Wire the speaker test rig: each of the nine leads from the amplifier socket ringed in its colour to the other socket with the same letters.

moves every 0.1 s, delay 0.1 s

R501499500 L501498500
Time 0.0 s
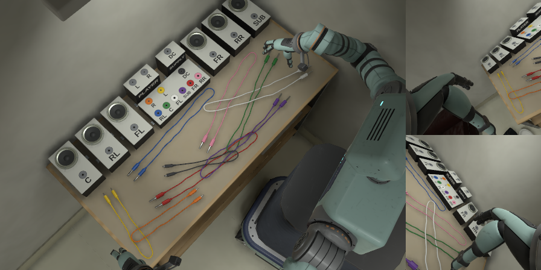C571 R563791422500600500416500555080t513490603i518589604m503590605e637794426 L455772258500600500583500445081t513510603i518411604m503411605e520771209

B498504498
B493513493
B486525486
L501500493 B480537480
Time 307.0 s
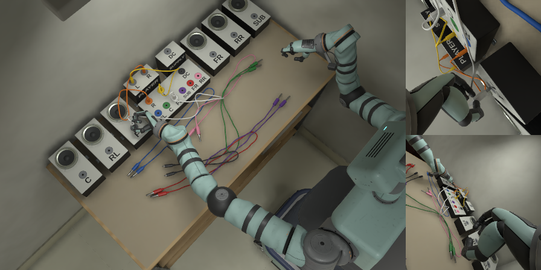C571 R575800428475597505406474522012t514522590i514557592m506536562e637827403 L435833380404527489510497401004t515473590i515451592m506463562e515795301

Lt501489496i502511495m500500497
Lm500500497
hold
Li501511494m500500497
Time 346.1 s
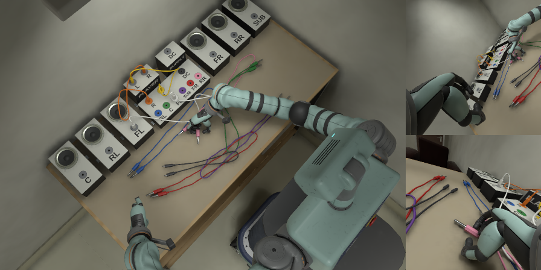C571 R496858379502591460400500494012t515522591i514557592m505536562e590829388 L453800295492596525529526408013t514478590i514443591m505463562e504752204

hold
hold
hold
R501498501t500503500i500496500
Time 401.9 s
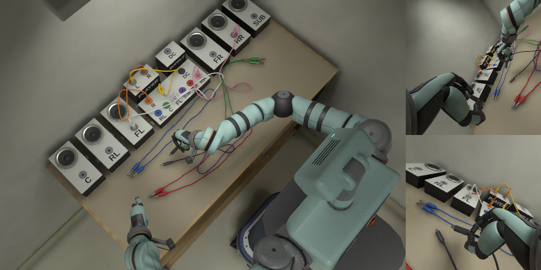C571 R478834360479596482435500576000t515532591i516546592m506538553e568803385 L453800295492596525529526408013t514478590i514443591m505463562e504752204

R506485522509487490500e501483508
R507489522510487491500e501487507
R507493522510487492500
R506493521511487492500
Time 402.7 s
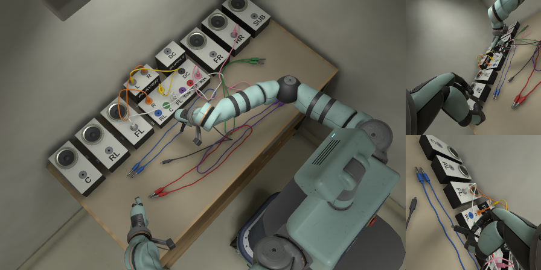C571 R483828380507599513411500545000t515532591i516546592m506538553e570791393 L453800295492596525529526408013t514478590i514443591m505463562e504752204

R508495522512487495500
R508495521512487496500
R508495521513488497500
R509495521513488497500
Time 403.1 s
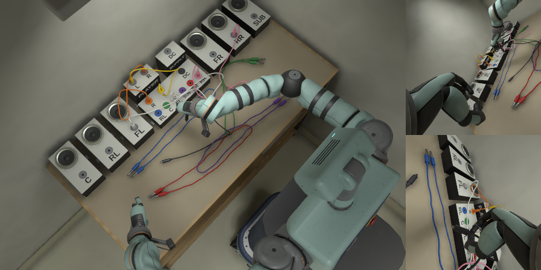C571 R486826391509594533403500526000t515532591i516546592m506538553e574790398 L453800295492596525529526408013t514478590i514443591m505463562e504752204

R509495521513487497500
R508495521513487498500
R508495522513487499500
R509496522513487500500
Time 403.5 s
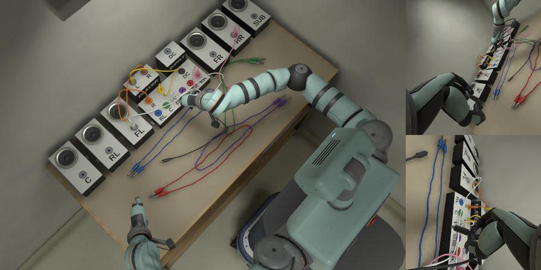C571 R489824401504585552400500507000t515532591i516546592m506538553e579789403 L453800295492596525529526408013t514478590i514443591m505463562e504752204

R509497522513487500500
R506497523513488501500
R502498525512489502500
R497501528511490502500e510498506
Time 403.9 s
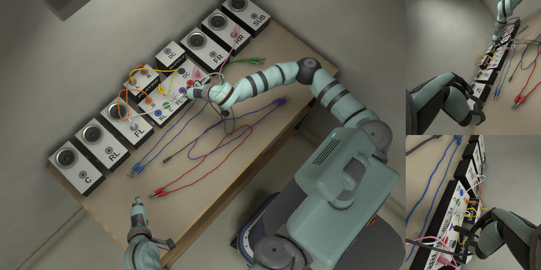C571 R491823411491573568401500487000t515532591i516546592m506538553e587789409 L453800295492596525529526408013t514478590i514443591m505463562e504752204

R492503531510491502500
R489504532508492502500
R487506533508492502500
R486506534508492503500
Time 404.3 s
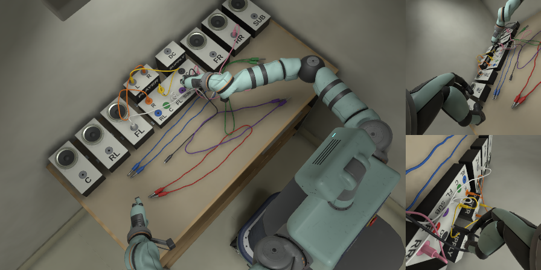C571 R486825426480562576403500474000t515532591i516546592m506538553e590788410 L453800295492596525529526408013t514478590i514443591m505463562e504752204

R486506533508492503500
R488507529507493503500
R491508524505494503500
R495510515503496502500
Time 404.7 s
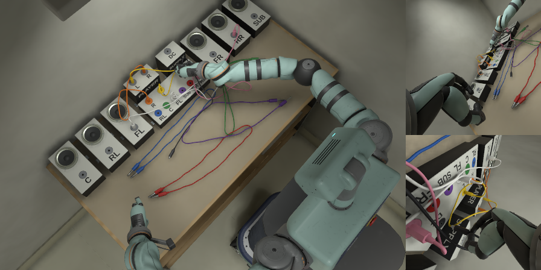C571 R479828439469553579407500463000t515532591i516546592m506538553e587790408 L453800295492597525529526408013t514478590i514443591m505463562e504752204

R498510508502498501500
R500508503501499501500
R501505500
hold
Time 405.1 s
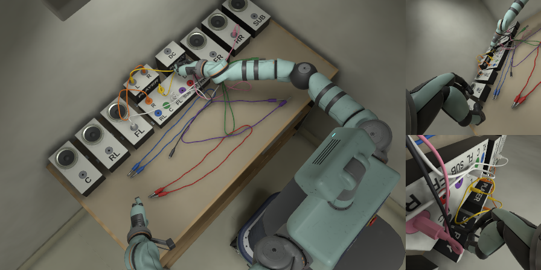C571 R478833443466550580408500460000t515532591i516546592m506538553e585793406 L453800295492597525529526408013t514478590i514443591m505463562e504752204

hold
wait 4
R502498499
hold
hold
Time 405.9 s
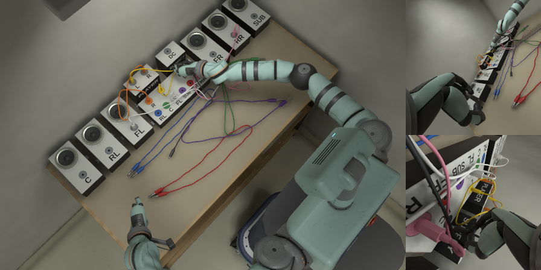C571 R478833443466550580408500460000t515532591i516546592m506538553e585793406 L453800295492596525529526408013t514478590i514443591m505463562e504752204

hold
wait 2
L502501506499501500500
L504504515499503500500
L505508527498505499500
